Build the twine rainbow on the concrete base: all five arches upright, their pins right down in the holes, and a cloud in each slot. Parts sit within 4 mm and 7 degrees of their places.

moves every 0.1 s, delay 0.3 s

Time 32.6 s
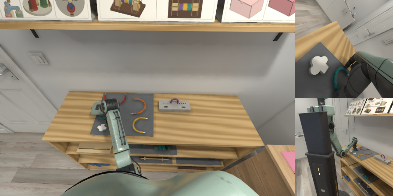C550 R423693375507593537402499521055t518504649i520604650m508553586r486548576e477663275 E460549

hold
R500498500
R500495500
R500491500
R500486500
R500479501
R500476501500502501500
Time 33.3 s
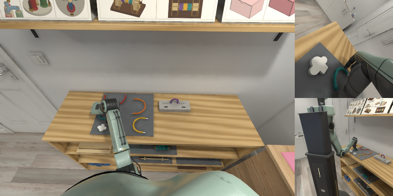C550 R423692375507593537402499521054t519505649i519604650m508553583r486549574e477662275 E460549

R502481501500511506500t499507500m500500499r500500499
R506488501500520511500
R514491503500524513500
R521491505501525514500
R528492506501525514500
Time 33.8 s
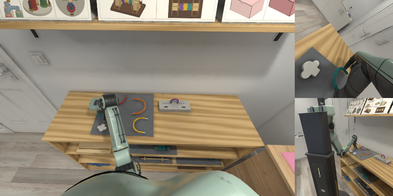C550 R424682375505593536404494528054t519505649i519604650m508553583r486549574e477662276 E460549

R533493507501525513500
R538493507502525513500
R541493507502524513500
R544494507502524513500
R546494506502525513500
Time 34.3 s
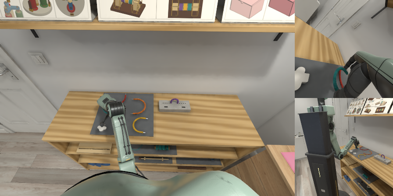C550 R436677378498593536432472568054t519505649i519604650m508553582r486549573e482666265 E460549

R547495505503525514500
R547495505504524514500
R547495504504523514500
R547494504505523515500
R548495503506523515500
